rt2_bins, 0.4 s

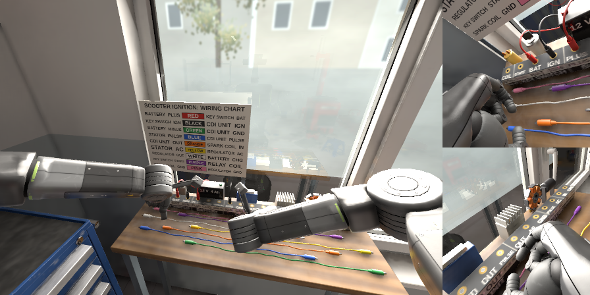R 570 -150 72, 73 9 -68, 17 -98 5, 10, tips 18 29 106, 18 65 108, 7 43 74, -10 41 64, -22 40 58. L 558 174 99, -2 10 -99, -95 -31 -1, 10, tips 17 -29 106, 18 -65 108, 7 -43 74, -10 -40 66, -22 -39 59. Base. Camera 115 -3 546, 90 -3 -43, -3 -100 0

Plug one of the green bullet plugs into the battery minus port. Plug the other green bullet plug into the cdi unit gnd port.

0 96 73 132 121 169 166 229 128 128 128 128 128 128 128 128 128 128 127 129 128 128 128 118 111 124 140 131 111 228 128 128 128 128 128 128 128 128 128 128 128 128 128 128 128 128 128 128
